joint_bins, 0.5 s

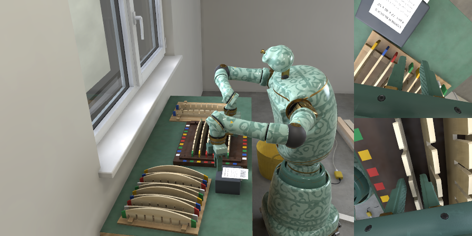R joints 117 11 -98 110 -113 98 -11, 427 15 79, 0 0 -100, 98 -18 0, 25. L joints 138 67 -113 91 141 -118 73, 534 439 165, -1 1 -100, -20 98 1, 25. Torso joints 164. Base. Camera 654 1621 1001, 3 -89 -45, -100 0 -6

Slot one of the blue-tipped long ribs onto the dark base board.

143 130 139 126 142 140 119 58 128 128 128 128 128 128 128 58 128 128 128 128
